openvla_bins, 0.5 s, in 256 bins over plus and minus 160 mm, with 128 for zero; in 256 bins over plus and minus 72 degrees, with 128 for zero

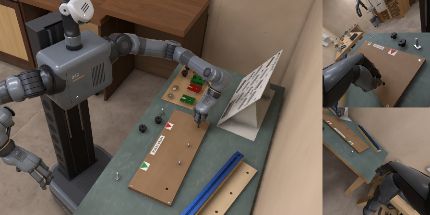R -442 230 1153, -6 71 70, 95 25 -17, 96, tips 17 -13 122, 29 106 123, 6 107 125, -18 107 121. L 178 54 1567, -5 72 69, 68 -49 55, 0, tips 17 -37 123, 24 -51 124, 6 -54 125, -14 -43 57. Camera 1179, 6 -71 -70

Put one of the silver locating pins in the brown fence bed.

128 128 128 128 128 128 255 128 128 128 128 128 128 128 128 128 128 128 128 130 132 131 124 127 129 0 128 128 128 128 128 128 128 128 128 128 128 128
